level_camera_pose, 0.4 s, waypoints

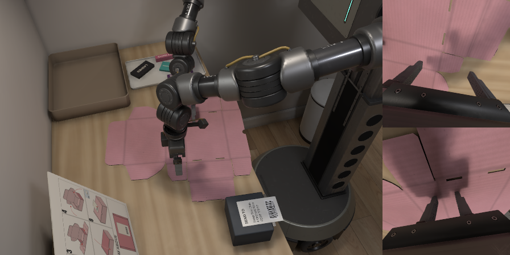R -47 952 860, 4 94 -34, 99 0 12, 42. L -70 900 655, -1 100 4, 7 4 -100, 110. Camera 1770, -2 76 65, 100 3 0
R488738465504594466599500512042 L483725414499600504507504400110

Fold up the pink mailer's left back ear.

R488740465504594466599500512042 L482736414500600504507504400110
